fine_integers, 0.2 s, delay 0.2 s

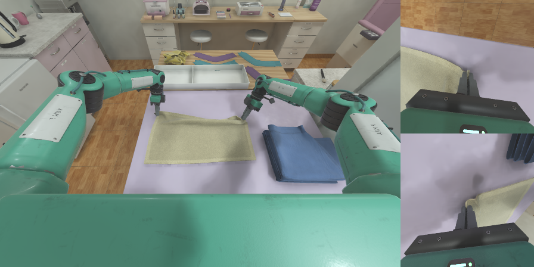R 667 -256 845, -36 35 -86, -93 -14 33, 3. L 698 254 848, -34 13 -93, 94 4 -34, 3. Base. Head 0 56. Camera 128 -1 1486, 55 0 -83, 0 -100 0
66669,-25622,84547,-22147,20488,8115,281,69799,25377,84780,-19504,-19886,2093,277,0,0,0,-6,9806

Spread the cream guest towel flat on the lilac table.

69494,-25998,84456,-22163,20494,8128,0,71317,25655,84716,-19495,-19872,2114,16,2,3,2,1,9803
